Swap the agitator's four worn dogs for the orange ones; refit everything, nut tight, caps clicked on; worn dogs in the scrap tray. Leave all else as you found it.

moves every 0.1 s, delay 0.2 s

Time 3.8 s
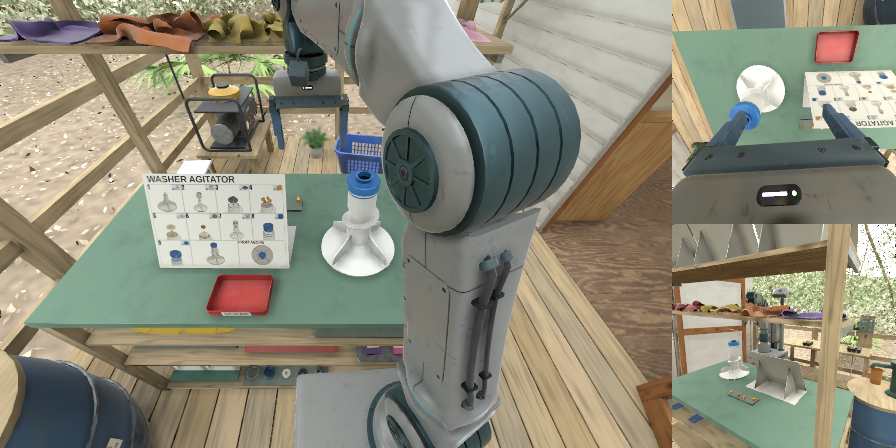C546 R488567369501600500400501495110e522525290

hold
B499500503
B495500510
B490500520
B485500532
B480499542
R499500499 B475499551
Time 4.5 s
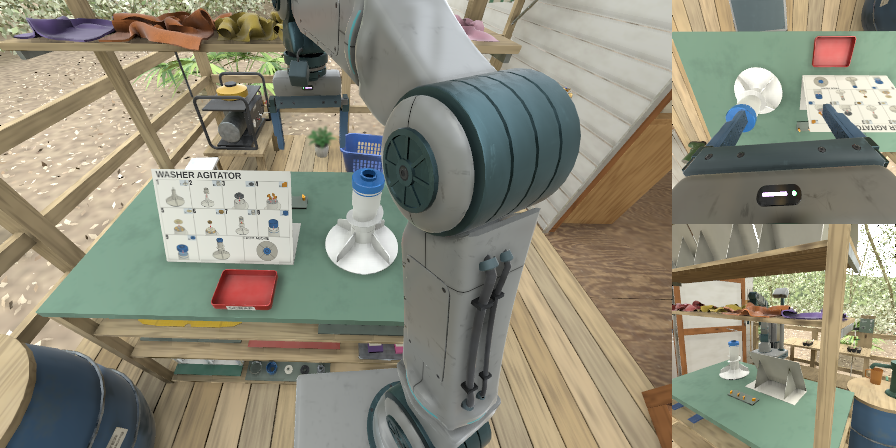C546 R488567369501600500400501495110e522525290

B471498557
B468498564
B465498570
B462497575
R500499499 B460497580
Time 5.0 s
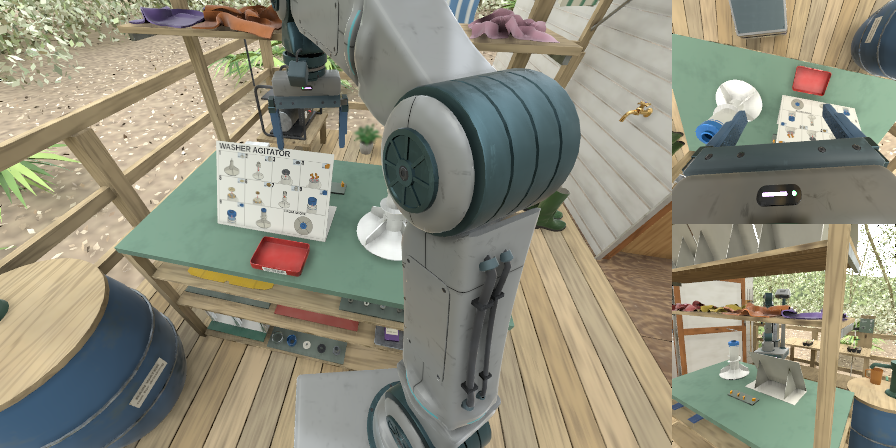C546 R488567369501600500400501495110e523525292

B459497583
B458497582
B458497583
B459497583
R500500500 B460497580
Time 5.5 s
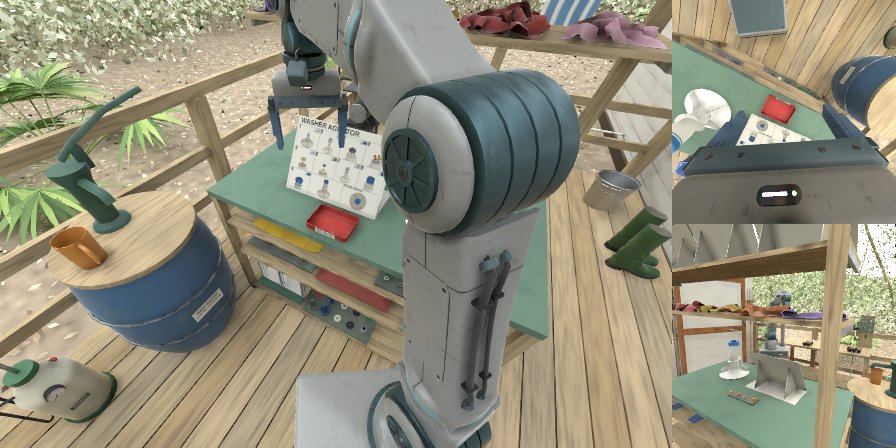C546 R488567369501600500400501495110e523525292

B462497576
B465497570
B468497564
R501500501 B471498555
B475498547
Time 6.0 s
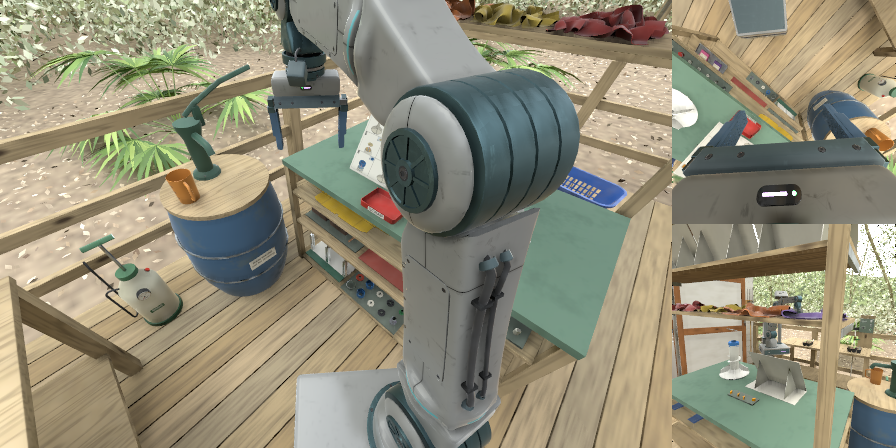C546 R487567369501600500400501495110e523525292

R502500501 B480499539
B484499531
B489499520
B495499511
R501500501 B502499506
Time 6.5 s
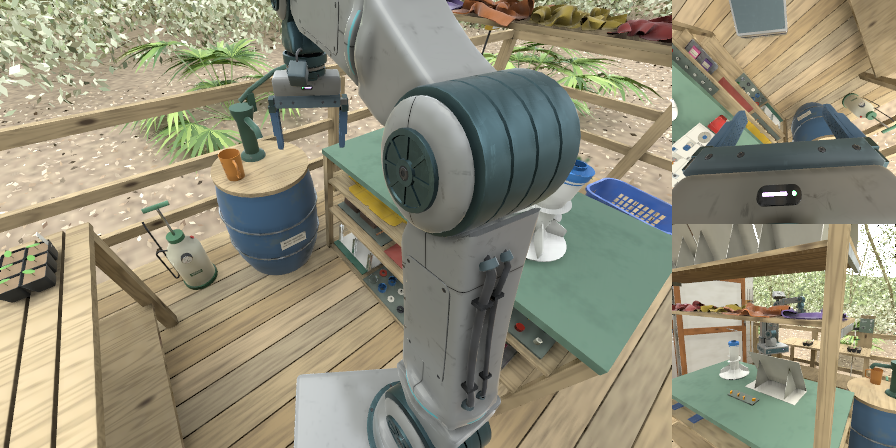C546 R488567369501600500400501495110e522525290

R501501502 B511499511
B522500523
B534501536
R498501501 B544501547
B552502553
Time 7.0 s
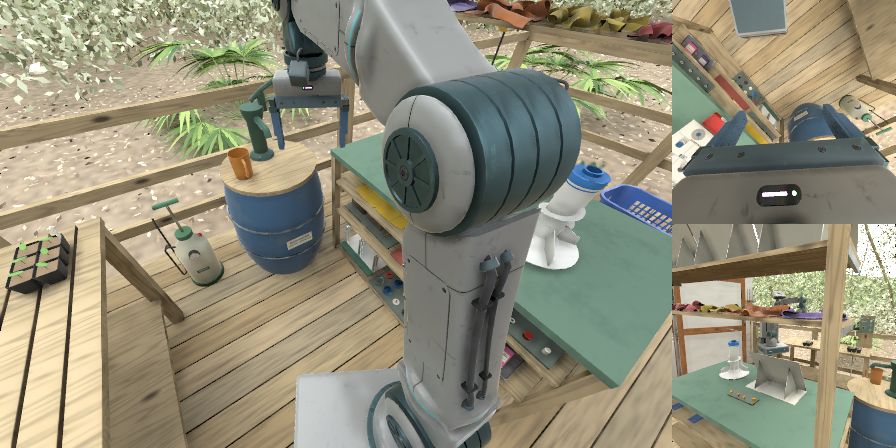C546 R488567369501600500400501495110e522525288

B559503560
B565504566
B568505568
B569505569
B569505567
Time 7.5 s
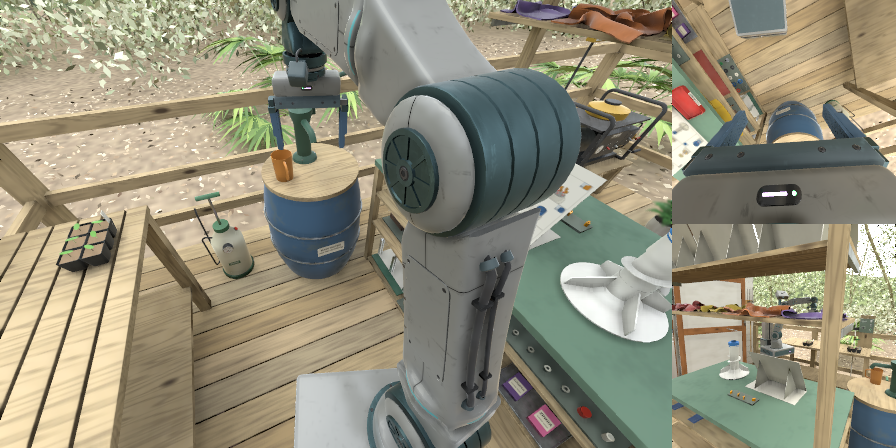C546 R488567369501600500400501495110e523525286

B567505563
B562505559
B555504552
B548503543
B539503533
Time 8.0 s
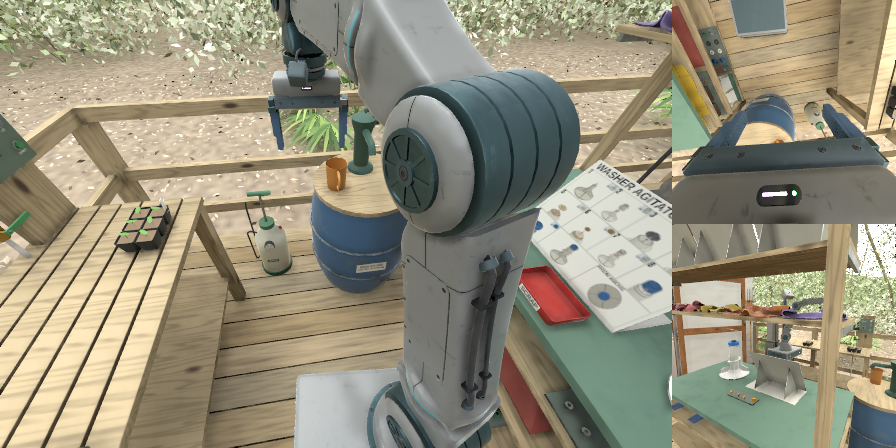C546 R488567369501600500400501495110e523525287

B528502524
R501499499 B517502513
hold
hold
hold
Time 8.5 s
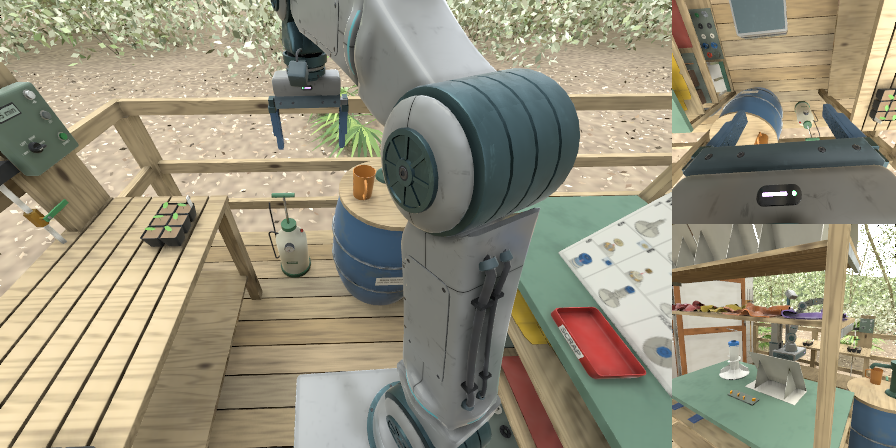C546 R488567369501600500400501495110e522525289

hold
hold
hold
B500500500
R500497500
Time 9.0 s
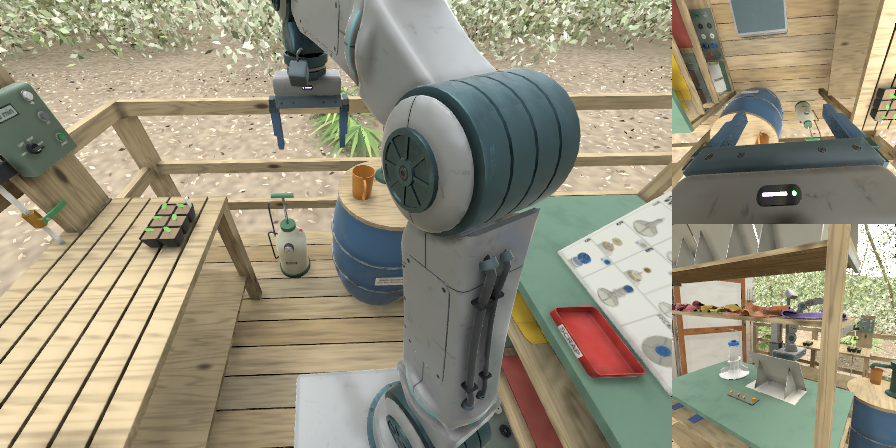C546 R488567369501600500400501495110e522525290

R500492500e500492500
R500484500e500483500
R500477500e500478500
R501473500e500479501
R500475500e500479501
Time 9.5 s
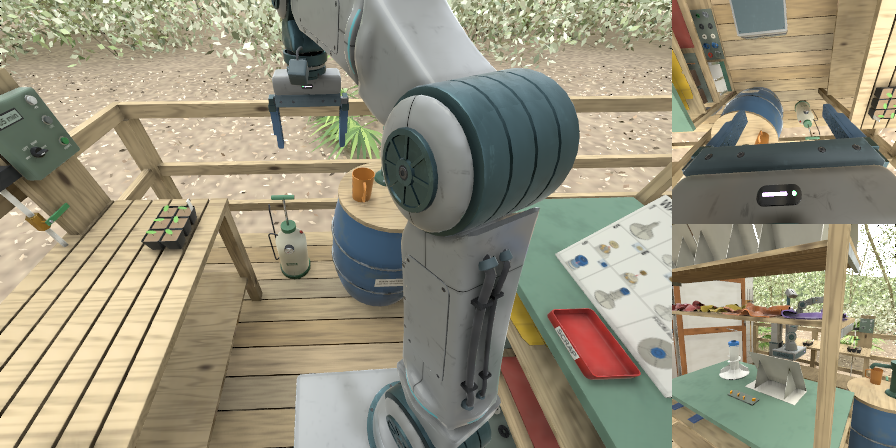C546 R488567369501600500400501495110e522526290

R500477500e500479500
R500479500e500479500
R500480500e500479500
R500480500e500479500
R500480500e500479500
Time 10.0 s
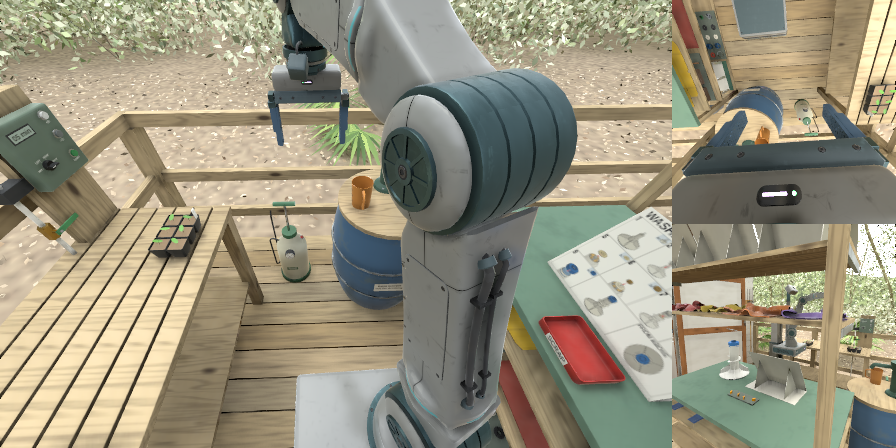C546 R488565369501600500400501495110e522526290

R500480500e500479500
R500481500e500479499
R501484500e500479499
R500491500e500484499
R500497500
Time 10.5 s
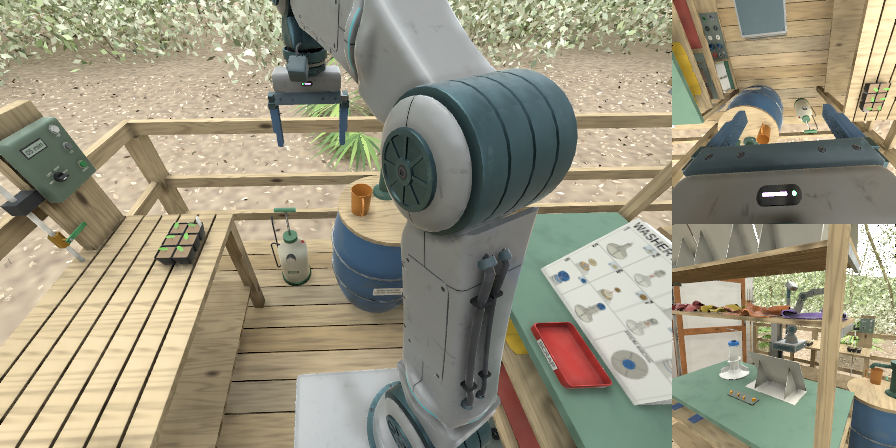C546 R488566369501600500400501495110e522525290

hold
hold
hold
hold
R501501500
R504507502498503501500
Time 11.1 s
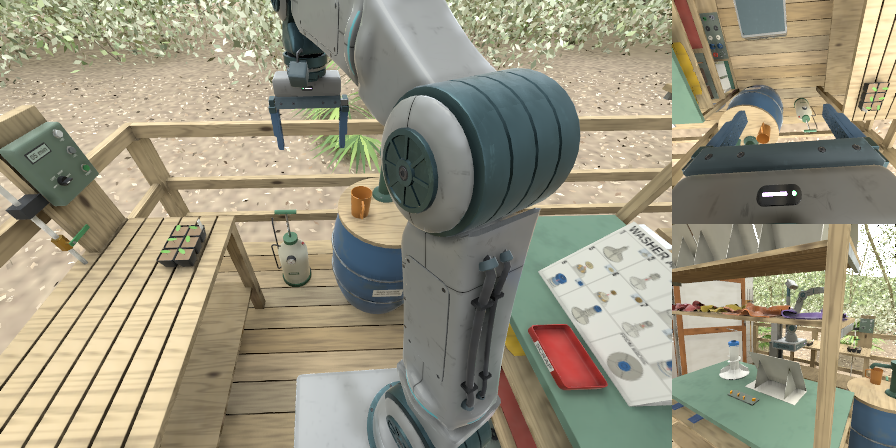C546 R488567369501600500400501495110e522525290

R510516504494507503500
R516527507491513506500
R522537509488518508500
R528545509485524511500e502506517
R535550509484530513500e503507519
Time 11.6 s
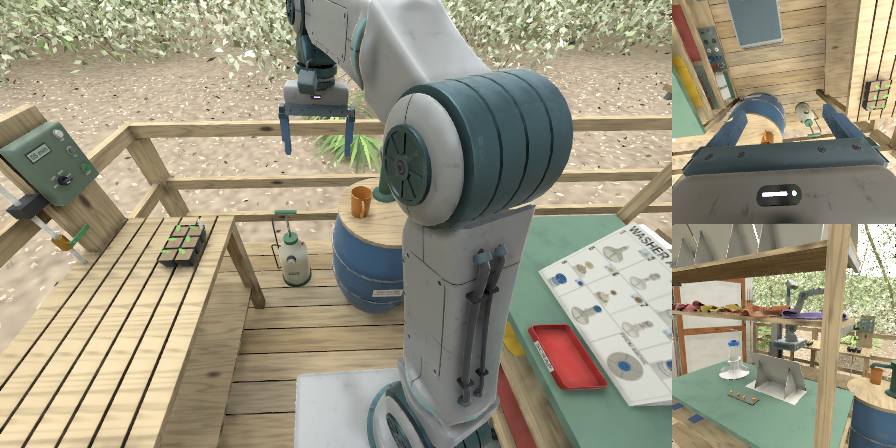C546 R492574371496600493400496505110e523526292

R541553509483536515500e506507521
R548553509483542517500e510508523
R554552510484547517500e512509524
R561550510486552517500e514510524
R568546509488556516500e516510523
